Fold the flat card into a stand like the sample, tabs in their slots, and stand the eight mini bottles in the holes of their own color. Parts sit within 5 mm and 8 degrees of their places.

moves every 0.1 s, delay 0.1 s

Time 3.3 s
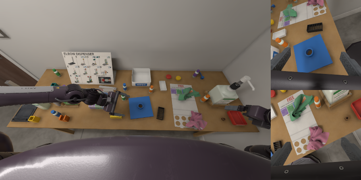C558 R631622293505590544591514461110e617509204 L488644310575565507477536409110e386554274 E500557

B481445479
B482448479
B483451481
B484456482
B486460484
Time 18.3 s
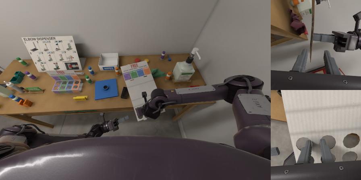C558 R513662312485590540594500535019e597576296 L492663298591490540508409460035e395600255 E500557

B529499503
B523499503
B517499502
B511500501
B505500501
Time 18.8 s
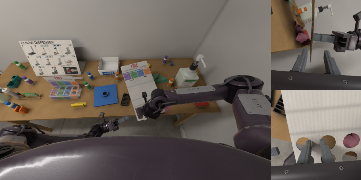C558 R513662312485590540594500535019e597576296 L492662298591490540508409460035e394600255 E500557

hold
hold
hold
hold
hold
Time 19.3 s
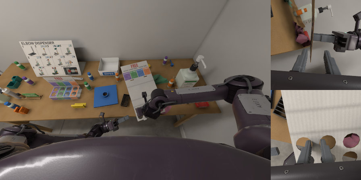C558 R513662313485590540594500535019e597576297 L492662299591490540508409459035e395600256 E500557

hold
hold
hold
L510503498500496500500
L520506499501493501500
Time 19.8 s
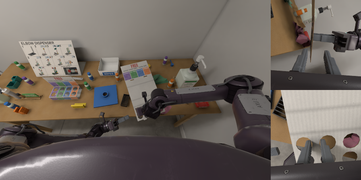C558 R513662313485590540594500535019e597576296 L492662299591490540508409460035e395600256 E500557

L529507500501491501500
L534507502501490501500
L533504507500493500500
L529500512500497500500
L524498513
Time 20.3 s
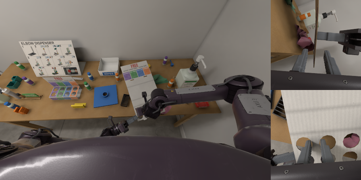C558 R513662313485590540594500535019e596576297 L508666301584490553514409460035e407611255 E500557

L519497511
L511498506
hold
hold
L500499499500500500465
